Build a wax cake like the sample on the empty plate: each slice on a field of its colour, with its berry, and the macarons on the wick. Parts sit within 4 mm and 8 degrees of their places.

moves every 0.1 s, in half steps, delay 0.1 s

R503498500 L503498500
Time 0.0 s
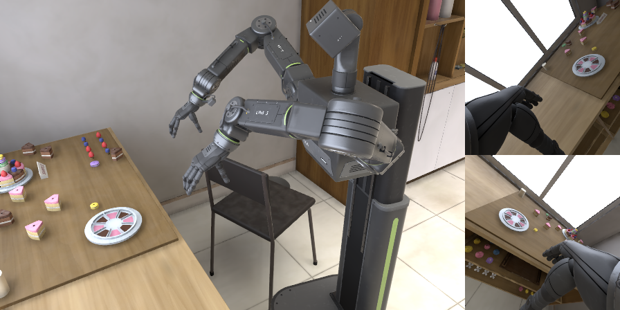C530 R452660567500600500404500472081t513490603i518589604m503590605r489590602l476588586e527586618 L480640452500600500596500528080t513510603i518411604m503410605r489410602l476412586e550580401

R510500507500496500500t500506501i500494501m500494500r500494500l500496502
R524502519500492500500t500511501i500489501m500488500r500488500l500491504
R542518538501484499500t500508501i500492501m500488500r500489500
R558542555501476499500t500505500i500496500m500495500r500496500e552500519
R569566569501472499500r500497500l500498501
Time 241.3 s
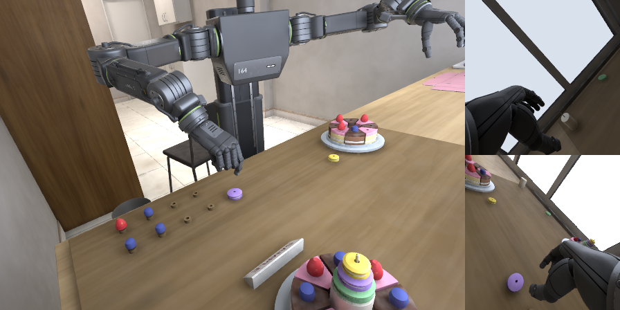C527 R486569365504600507585500447019t512517604i513561605m505537562r492534555l482533550e415512428 L636525423515593466462537585060t513497605i517424605m504425605r490424602l477423591e642504530

R385508428498512501500
R389508430500512500500
R397510434500512500500
R415516445498510501500
R435524458498508501500
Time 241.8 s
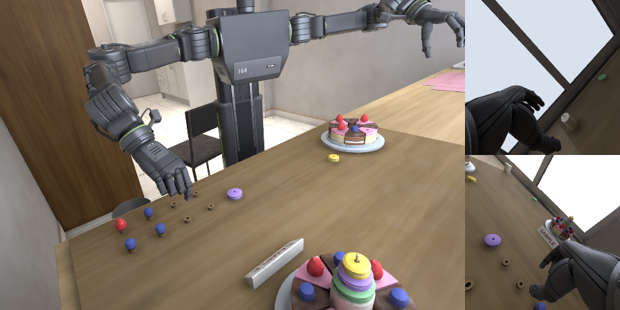C527 R462571349505600506580500440019t512517604i513561605m505537562r492534555l482533550e417514427 L636525423515593466462537585060t513497605i517424605m504425605r490424602l477423591e642504530

R459526475
R479522488
R492514496
hold
hold
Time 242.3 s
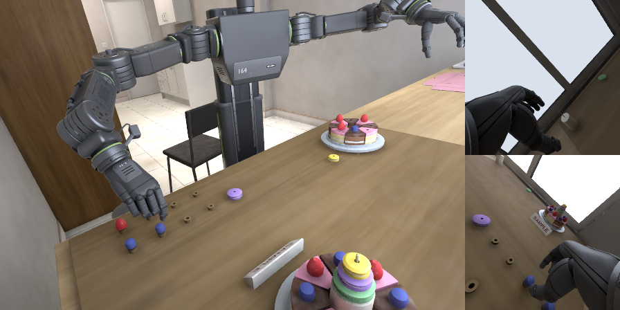C527 R454576344505600506578500438019t512517604i513561605m505537562r492534555l482533550e419517425 L636525423515593466462537585060t513497605i517424605m504425605r490424602l477423591e642504530

hold
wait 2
R502498503
R504498505
hold
hold
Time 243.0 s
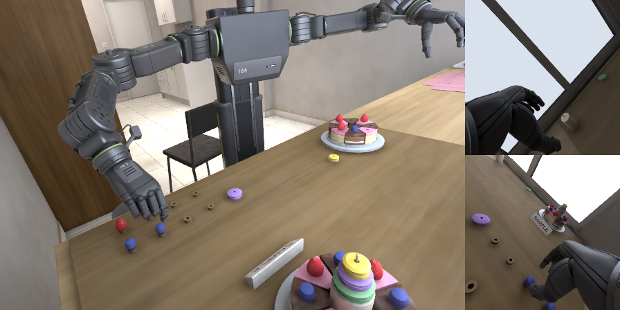C527 R455576344505600506578500438019t512517604i513561605m505537562r492534555l482533550e419516425 L636525423515593466462537585060t513497605i517424605m504425605r490424602l477423591e642504530

hold
R498512501
R498524501501502502500
R498534501
R498534501
R498528501
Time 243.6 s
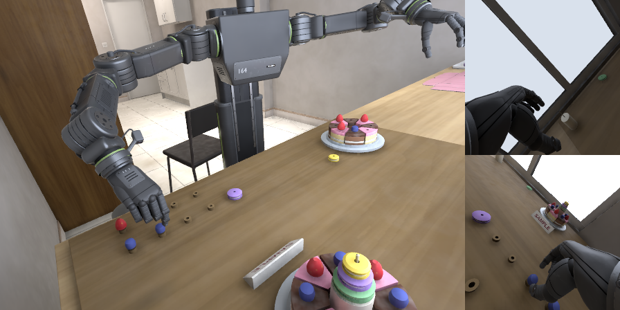C527 R455580344504600506578501437019t512517604i513561605m505537562r492534555l482533550e420519425 L636525423515593466462537585060t513497605i517424605m504425605r490424602l477423591e642504530

R500518503t500502500i500498500
R500508503t500508500i500493500
R500504503t500511500i500489500
Rt500510500i500489500
Rt500502499i500497499
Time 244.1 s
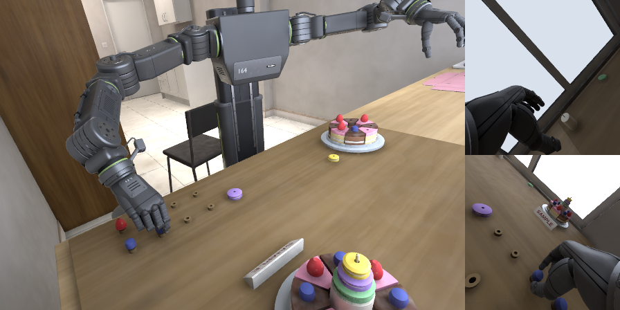C527 R455584344504600506578501437010t512523604i513555605m505537562r492534555l482533550e421520424 L636525423515593466462537585060t513497605i517424605m504425605r490424602l477423591e642504530

Rt501506498i501494497m500500498r500500498l500500499
Rt501510497i502490496m500500497l501500498
Rr500500497
Rt501511497m500500497l501500498
Rm500500497r500500498l501500498
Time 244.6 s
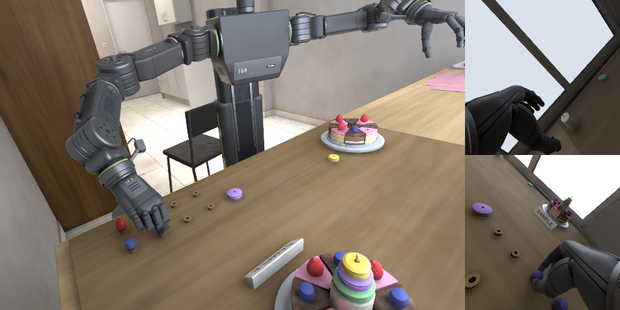C527 R455584344504600506578501437006t513526604i513552605m505537559r492534553l483533548e421520424 L636525423515593466462537585060t513497605i517424605m504425605r490424602l477423591e642504530

Rr500500498
Rm500500497r500500498l500500498
R501496502
R501480502i501490497m500500498r500500498l500500498
R505462506m500500498r500500498
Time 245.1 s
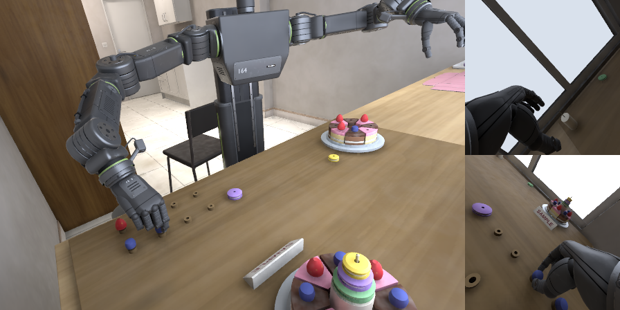C527 R455584344504600506578501437006t512526604i513552605m506537555r492534550l482533546e421520424 L636525423515593466462537585060t513497605i517424605m504425605r490424602l477423591e642504530

R528450524e476468515
R556450546
R582462569m500501499r500501499l500501499
R600472583
R609480589
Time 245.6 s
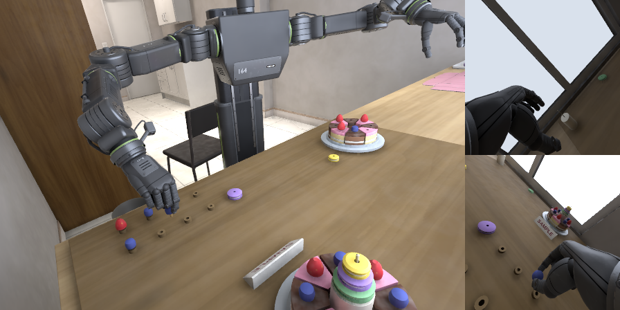C527 R464575352504600506578501437006t512526604i513552605m506537553r492534548l482534544e414513429 L636525423515593466462537585060t513497605i517424605m504425605r490424602l477423591e642505530

R613484591
R615486589r499501499l500501499e502486496
R613486591
R613484591
R613484591
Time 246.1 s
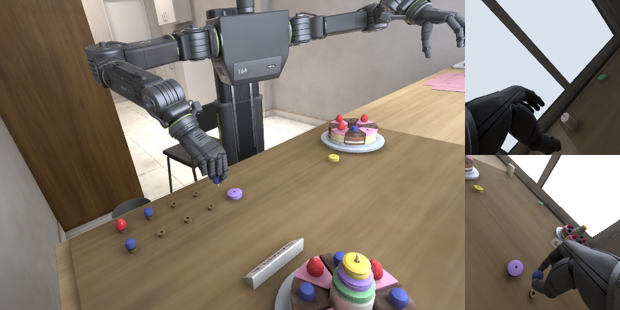C527 R489572371504600506578501437006t512526604i513552605m506538553r491535547l482535543e414511429 L636525423515593466462537585060t513497605i517424605m504425605r490424602l477423591e642505530

R613484591
R612486589
R612486589
R612486589
R612486589e578504451
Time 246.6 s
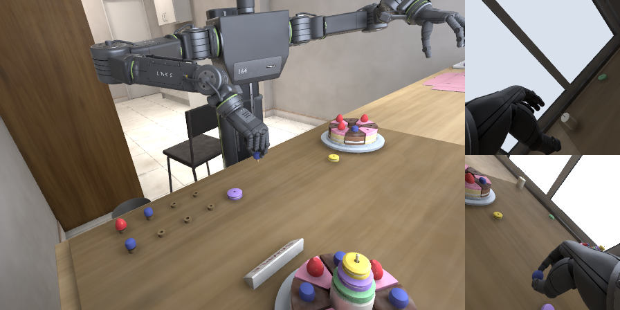C527 R513569390504600506578501437006t512526604i513552605m506538553r491535547l482535543e424512421 L636525423515593466462537585060t513497605i517424605m504425605r490424602l477423591e642505530

R611484590e592502450
R611484590e601502451
R611484590e609508455
R612486589e622512460
R612486589e630506467
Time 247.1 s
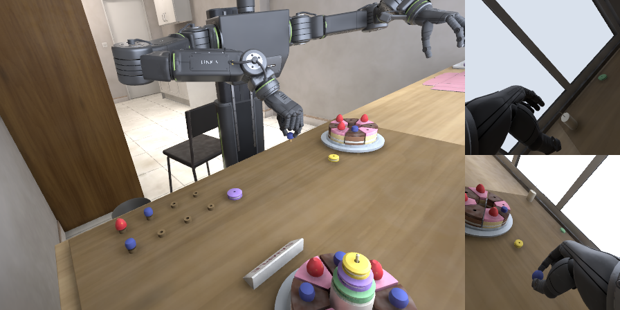C527 R538566409504600506578501437006t512526604i513552605m506538553r491535547l482535543e445513411 L636525423515593466462537585060t513497605i517424605m504425605r490424602l477423591e642504530

R611486590
R609486589
R607486588e645478498
R600492583499498498500e639452507
R585504569e619456514
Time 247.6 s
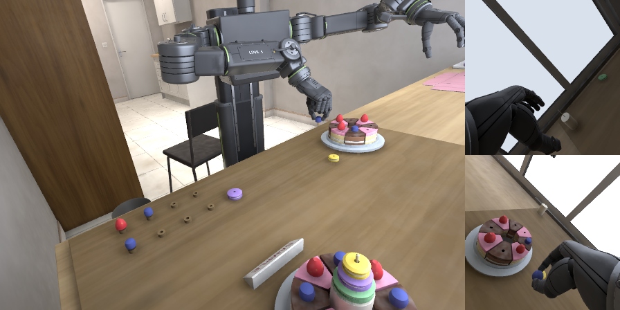C527 R560563426504600506578501437006t512526604i513552605m506538553r491535547l482535543e470513408 L636525423515593466462537585060t513497605i517424605m504425605r490424602l477423591e642505530

R566518553
R539526533
R519524519
hold
R500506503
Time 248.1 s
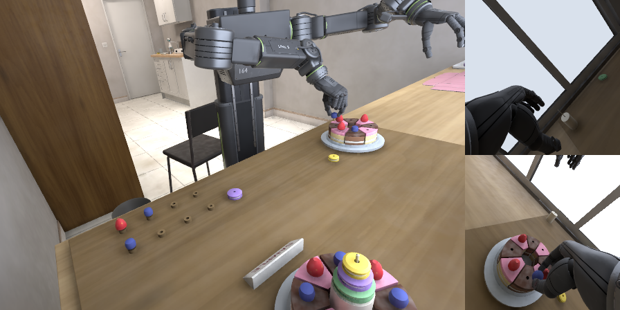C527 R574567437504600506578500438006t512526604i513552605m506538553r491535547l482535543e488510411 L636525423515593466462537585060t513497605i517424605m504425605r490424602l477423591e642504530

hold
R498500501
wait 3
R496500501
R494500499
hold
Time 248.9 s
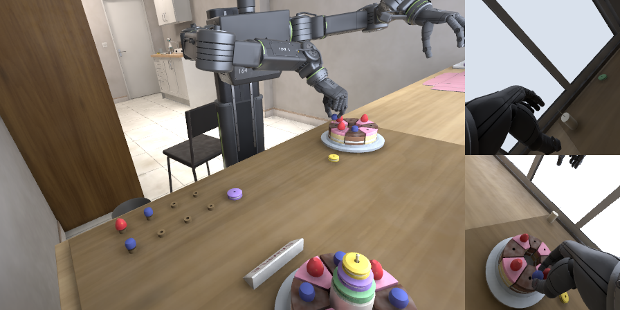C527 R574568437504600506578500438006t512526604i513552605m506538553r491535547l482535543e488510411 L636525423515593466462537585060t513497605i517424605m504425605r490424602l477423591e642504530

hold
hold
hold
R500502503
R502506503500502500500
R505510504
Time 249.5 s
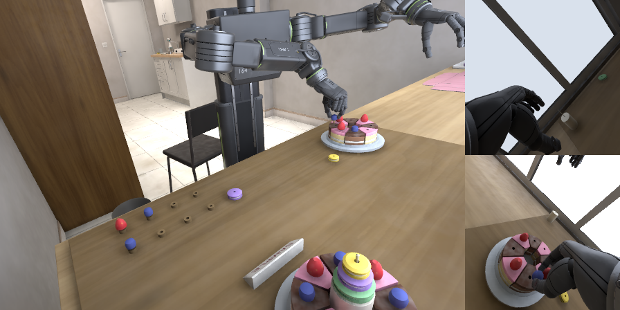C527 R574568437504600506578500438006t512526604i513552605m506538553r491535547l482535543e488510411 L636525423515593466462537585060t513497605i517424605m504425605r490424602l477423591e642504530

R505510504
R502510503501500502500
R500508503
R498508501
R497508500
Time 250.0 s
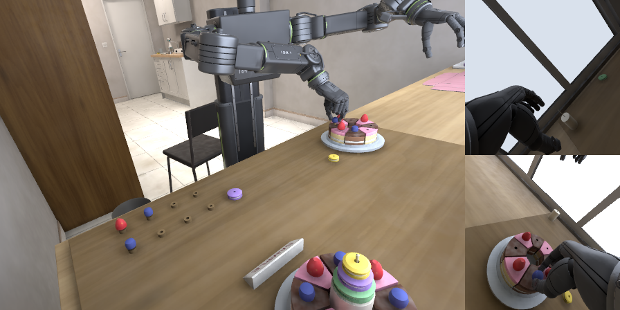C527 R575571437503600506578501437006t512526604i513552605m506538553r491535547l482535543e490512411 L636525423515593466462537585060t513497605i517424605m504425605r490424602l477423591e642504530

hold
hold
hold
R498502501
R498504501
R498506501
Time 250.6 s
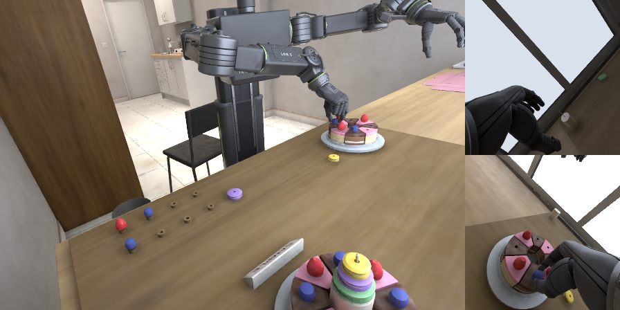C527 R575572437503600506578501437006t512526604i513552605m506538553r491535547l482535543e490513411 L636525423515593466462537585060t513497605i517424605m504425605r490424602l477423591e642504530

R497506502t501508498i501493498r500501500
Rt500503499i500498499
Rt500499500i500501500r500499500
Rt500498500i500501500r500499500
Rt500498500i500501500
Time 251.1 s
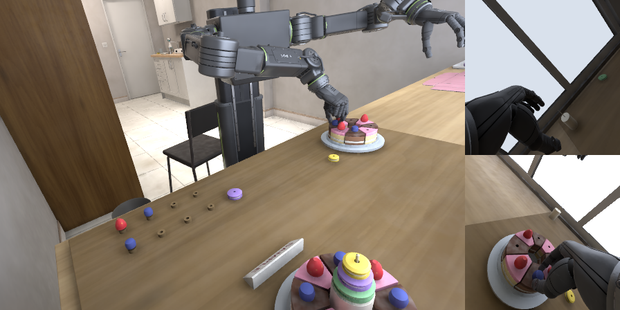C527 R575573437503600506578501437008t512525604i513554605m506538553r491535547l482535543e490514411 L636525423515593466462537585060t513497605i517424605m504425605r490424602l477423591e642504530

Rt500497500i500502500
Rt500497500i500503500
hold
Rt500498500i500502500m500499503r500500502l500499502
Rt500498500i500502500m500500505r500499505l500498504
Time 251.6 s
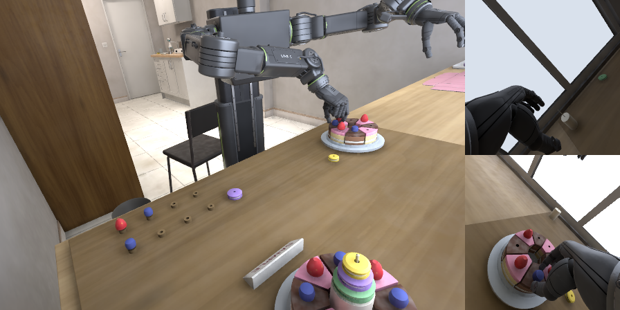C527 R575573437503600506578501437013t512521604i513557605m506538553r492535547l482535543e490514411 L636525423515593466462537585060t513497605i517424605m504425605r490424602l477423591e642504530

R498496501m500500505r500500504l500499503
R498482501m500500505r500500503
R494464499m500500504r500500502l501499502
R473450487499498498500m500500502l501499503e470464490
R449446471t501497501i500502501m500500502r500500502e440458482
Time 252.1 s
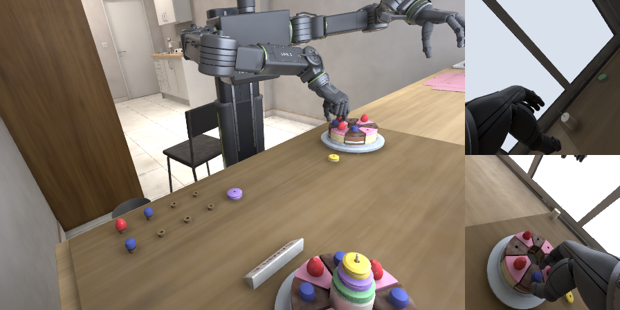C527 R574569437503600506578501437016t512520604i513559605m506537560r492534552l482533547e488511411 L636525423515593466462537585060t513497605i517424605m504425605r490424602l477423591e642504530

R419462453500496500500r500500502e402470478
R398482441500494500500i500502500l500500501e378482483
R386500435500494500500r500500502l500500501e361492490
R383506432500494500500m500500501e360492501
R383508432500492500500e355496512
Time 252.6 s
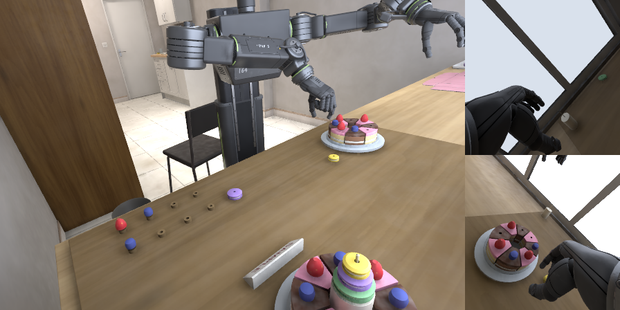C527 R556564426504600506580500440020t513517605i513561605m506537562r492534555l482532549e463506408 L636525423515593466462537585060t513497605i517424605m504425605r490424602l477423591e642504530

R383506432500492500500e360492526
R382508433500492500500
R382508433500494500500
R382506430500494500500
R382506430500494500500
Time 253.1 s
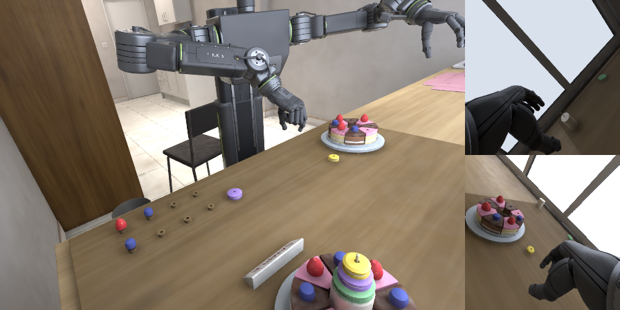C527 R533566412504600506583500444020t513517605i513562605m506537562r492534556l482532550e438506413 L636525423515593466462537585060t513497605i517424605m504425605r490424602l477423591e642504530

R383506432500494500500
R383506432498494501500e416494561
R383506432498494501500
R383506432498492501500
R383506432
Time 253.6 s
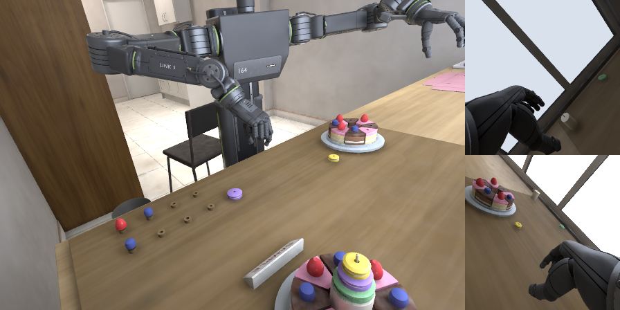C527 R506567395504600506586500448020t513517605i513562605m506537562r492534556l482532550e414505429 L636525423515593466462537585060t513497605i517424605m504425605r490424602l477423591e642504530

R383506432498492501500
R383508432500492500500
R383508432500492500500
R384508433500492500500
R384506433498492501500
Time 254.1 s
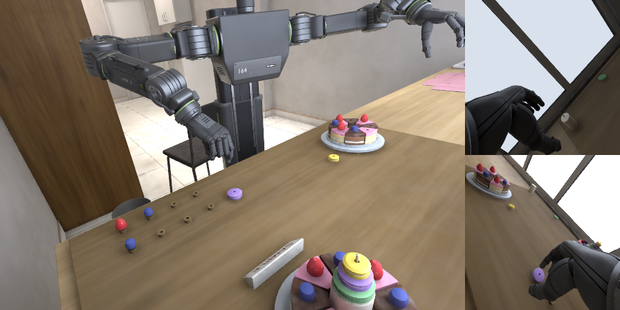C527 R481569380504600507588499453020t513517605i513562605m506537562r492534556l482532550e406508438 L636525423515593466462537585060t513497605i517424605m504425605r490424602l477423591e642504530

R384506433498494501500
R386506432498494501500e504500492
R390506434498494501500e514502482
R398508438498492501500e521502475
R415516451e523508473
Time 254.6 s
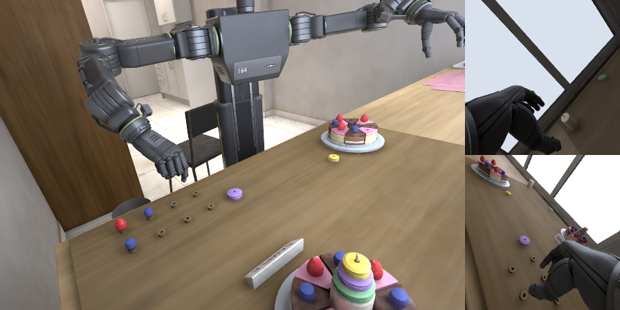C527 R456571365504600507590499457020t513517605i513562605m506537562r492534556l482532550e407509436 L636525423515593466462537585060t513497605i517424605m504425605r490424602l477423591e642504530

R436524463498496501500e523508473
R459526478
R479524488
hold
hold
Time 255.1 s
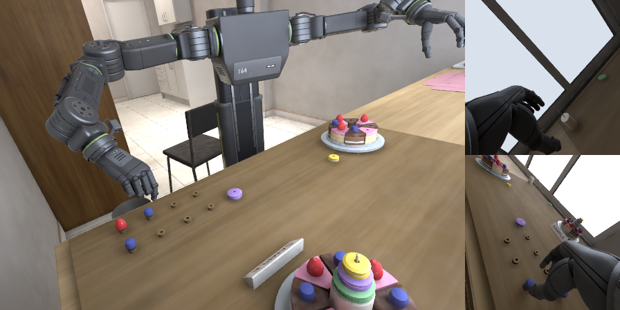C527 R445576359504600507591499459020t513517605i513562605m506537562r492534556l482532550e410510432 L636525423515593466462537585060t513497605i517424605m504425605r490424602l477423591e642505530

hold
hold
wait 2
R502498503
hold
R502498503
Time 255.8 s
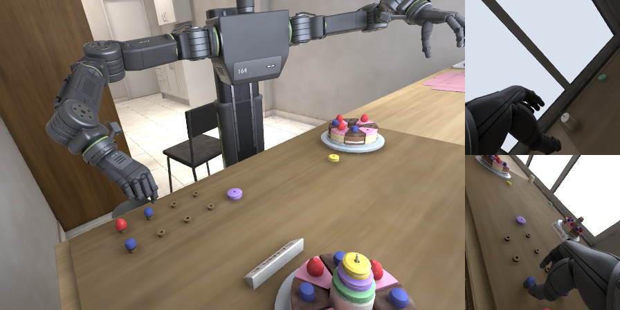C527 R445576359503600506591499459020t513517605i513562605m506537562r492534556l482532550e410510432 L636525423515593466462537585060t513497605i517424605m504425605r490424602l477423591e642504530

hold
hold
R498512501
R496524498500498500500
R496534498
R497534500
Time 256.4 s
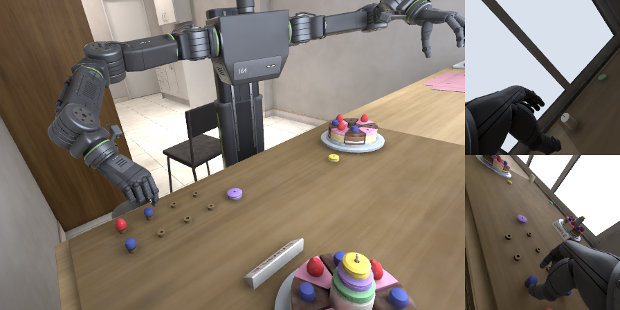C527 R444580358503600507592499460020t513517605i513562605m506537562r492534556l482532550e412512431 L636525423515593466462537585060t513497605i517424605m504425605r490424602l477423591e642504530

R500528503
R500518503t500504499i500498500
R500508503498500501500t500510499i500492500
R501504502t499513500i500489500
Rt500510500i501489500
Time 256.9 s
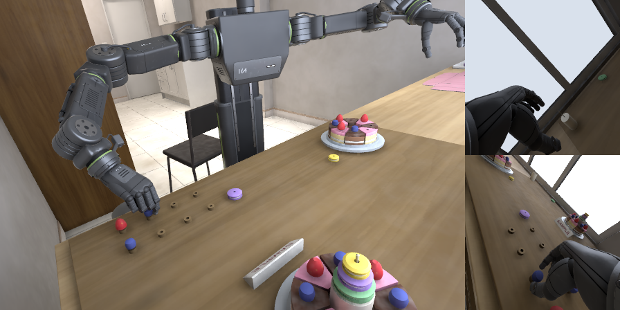C527 R444584358503600506592500460009t513525604i513555605m506537562r492534556l482532550e412513431 L636525423515593466462537585060t513497605i517424605m504425605r490424602l477423591e642504530

Rt500503499i500496499m500500499r500500499
Rt501507497i501493497m500500497r500500498l500501499
Rt502511496i502490496l501500498
Rm500500497r500500497
Rt501511497i502490497m500500497l501500498
